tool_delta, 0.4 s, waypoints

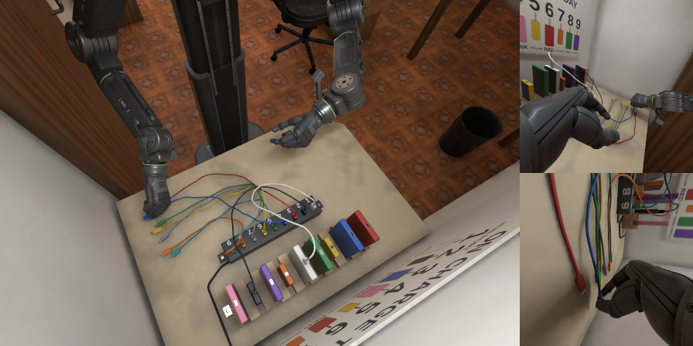R -290 731 223, -57 67 -48, 64 0 -77, 1, tips 12 30 104, 13 49 107, 5 38 53, -8 35 47, -18 35 43. L 44 592 386, -83 55 12, 20 10 97, 12, tips 13 -22 105, 13 -57 105, 6 -37 62, -9 -34 56, -18 -33 50. Base. Camera 759, 1 90 43, 100 -1 0

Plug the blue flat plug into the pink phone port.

R485507482501501500499t501509497i502488496m500500500r500500501l500500500 L500500500500500500499t500500500i500500500m500500500r500500500l500500500 B500500500
